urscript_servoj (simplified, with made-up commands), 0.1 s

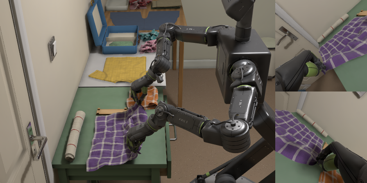R joints 85 32 -100 117 39 -78 89, 476 -59 880, 7 0 -100, 99 8 7, 0, tips 15 40 124, 24 48 125, 6 47 124, -10 43 56, -22 42 51. L joints 64 74 -76 120 46 -56 53, 471 302 876, 6 0 -100, -99 8 -6, 0, tips 14 -54 121, 23 -47 125, 4 -53 126, -10 -44 55, -22 -42 50. Torso joints 385. Base. Camera 398 1498 1828, 4 -87 -50, -100 -3 -3
right: servoj([1.4886, 0.5569, -1.7377, 2.0405, 0.6875, -1.3621, 1.5551])
right: rq_move(255)
right: set_thumb([0.015, 0.040, 0.124])
right: set_index([0.024, 0.048, 0.125])
right: set_middle([0.006, 0.047, 0.124])
right: set_ring([-0.010, 0.043, 0.056])
right: set_little([-0.022, 0.042, 0.051])
left: servoj([1.1210, 1.2901, -1.3337, 2.0955, 0.8098, -0.9727, 0.9224])
left: rq_move(255)
left: set_thumb([0.014, -0.054, 0.121])
left: set_index([0.023, -0.047, 0.125])
left: set_middle([0.004, -0.053, 0.126])
left: set_ring([-0.010, -0.044, 0.055])
left: set_little([-0.022, -0.042, 0.050])
set_torso([0.385])
set_base([0.000, 0.000, 0.0000])

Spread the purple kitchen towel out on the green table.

right: servoj([1.4337, 0.5568, -1.7793, 2.0924, 0.6508, -1.3811, 1.6175])
right: set_thumb([0.021, 0.079, 0.101])
right: set_index([0.017, 0.030, 0.115])
right: set_middle([0.004, 0.031, 0.113])
right: set_ring([-0.011, 0.043, 0.056])
left: servoj([1.0540, 1.3288, -1.3703, 2.1474, 0.7564, -0.9482, 0.9748])
left: set_thumb([0.017, -0.063, 0.117])
left: set_index([0.021, -0.038, 0.120])
left: set_middle([0.005, -0.043, 0.120])
left: set_ring([-0.011, -0.044, 0.055])
left: set_little([-0.022, -0.043, 0.049])
set_base([0.000, 0.000, -0.0003])
